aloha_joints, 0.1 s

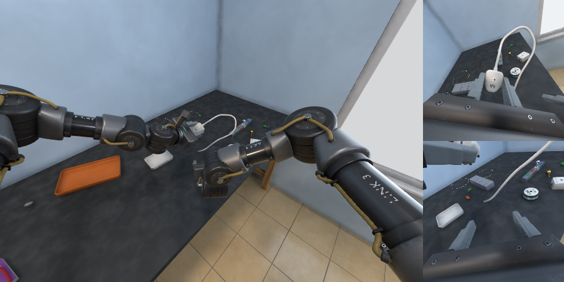R joints 90 -4 -117 96 -57 -64 -5, 615 45 914, 87 18 -47, 20 -98 -1, 82. L joints 100 30 -123 103 -1 -36 -104, 700 85 1026, 80 -47 -37, -60 -61 -52, 37. Torso joints 724. Base. Camera 136 4 1430, 77 3 -64, 4 -100 0
[1.744, 0.521, -2.143, 1.792, -0.010, -0.626, -1.813, 0.33, 1.574, -0.066, -2.047, 1.673, -0.998, -1.125, -0.095, 0.74, 0.724, 0.000, 0.000, 0.000]

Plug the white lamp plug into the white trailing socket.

[1.744, 0.521, -2.143, 1.792, -0.009, -0.627, -1.813, 0.00, 1.574, -0.066, -2.047, 1.673, -0.998, -1.125, -0.095, 0.74, 0.724, 0.000, 0.000, 0.000]
